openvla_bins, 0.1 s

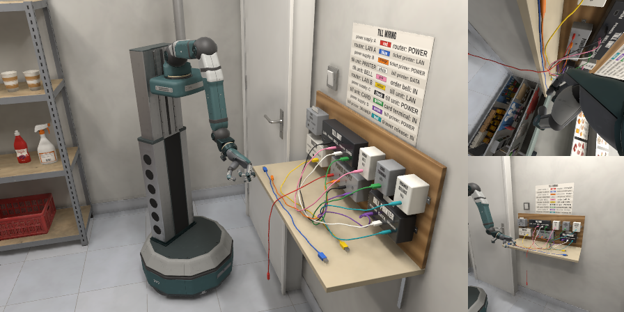R 20 102 1517, -17 85 -50, 97 7 -23, 17, tips 17 24 106, 17 70 107, 6 43 74. Base. Camera 1664, -3 -91 -41

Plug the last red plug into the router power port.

128 133 130 128 128 128 46 128 128 128 128 128 128 128 128 128 128 128 128
